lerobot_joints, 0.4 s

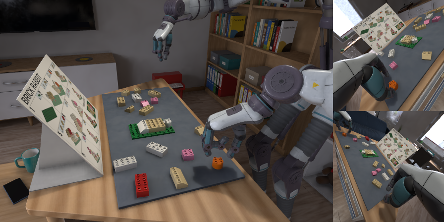R joints -11 72 23 125 75 -52 -6, 509 -424 181, 0 0 -100, 85 52 0, 4, tips 21 40 153, 24 75 155, 8 54 93. L joints 50 66 -59 127 28 -52 46, 546 219 64, 3 -1 -100, -93 38 -4, 25, tips 21 -27 153, 22 -90 155, 9 -54 93. Torso joints 486. Camera 864 662 471, -29 -84 -47, -95 32 1
{"right_j1.pos": -11.0, "right_j2.pos": 72.3, "right_j3.pos": 22.6, "right_j4.pos": 125.0, "right_j5.pos": 74.8, "right_j6.pos": -52.3, "right_j7.pos": -6.1, "right_grip.pos": 3, "right_thumb_x.pos": 21.3, "right_thumb_y.pos": 40.4, "right_thumb_z.pos": 153.5, "right_index_x.pos": 24.0, "right_index_y.pos": 75.1, "right_index_z.pos": 155.1, "right_middle_x.pos": 8.2, "right_middle_y.pos": 54.4, "right_middle_z.pos": 92.9, "left_j1.pos": 50.4, "left_j2.pos": 65.7, "left_j3.pos": -59.2, "left_j4.pos": 127.3, "left_j5.pos": 28.2, "left_j6.pos": -51.9, "left_j7.pos": 46.4, "left_grip.pos": 21, "left_thumb_x.pos": 21.2, "left_thumb_y.pos": -26.7, "left_thumb_z.pos": 153.2, "left_index_x.pos": 22.2, "left_index_y.pos": -89.7, "left_index_z.pos": 154.9, "left_middle_x.pos": 8.5, "left_middle_y.pos": -54.2, "left_middle_z.pos": 93.2, "t1.pos": 485.6}

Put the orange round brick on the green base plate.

{"right_j1.pos": -11.0, "right_j2.pos": 72.3, "right_j3.pos": 22.6, "right_j4.pos": 125.0, "right_j5.pos": 74.8, "right_j6.pos": -52.3, "right_j7.pos": -6.1, "right_grip.pos": 3, "right_thumb_x.pos": 21.4, "right_thumb_y.pos": 40.2, "right_thumb_z.pos": 153.3, "right_index_x.pos": 24.0, "right_index_y.pos": 75.3, "right_index_z.pos": 155.1, "right_middle_x.pos": 8.4, "right_middle_y.pos": 54.4, "right_middle_z.pos": 93.2, "left_j1.pos": 49.3, "left_j2.pos": 64.4, "left_j3.pos": -59.8, "left_j4.pos": 125.1, "left_j5.pos": 27.3, "left_j6.pos": -50.3, "left_j7.pos": 45.6, "left_grip.pos": 21, "left_thumb_x.pos": 21.4, "left_thumb_y.pos": -26.6, "left_thumb_z.pos": 153.2, "left_index_x.pos": 21.8, "left_index_y.pos": -89.7, "left_index_z.pos": 154.8, "left_middle_x.pos": 8.5, "left_middle_y.pos": -54.2, "left_middle_z.pos": 93.4, "t1.pos": 485.6}
